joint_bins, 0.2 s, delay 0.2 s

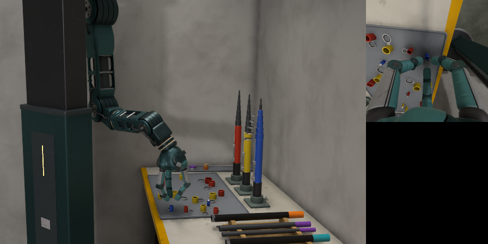R joints 99 -4 98 22 -60 144, 63 -338 57, 0 0 -100, -37 93 0, 21, tips 0 -19 152, 16 9 152, -16 9 152. Torso joints 734. Base. Camera -1062 -1232 548, 79 59 -17, 61 -80 1

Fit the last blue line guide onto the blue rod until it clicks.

128 128 118 128 139 127 37 128 128 128 128 128 128 128 128 128 128 128 128 128
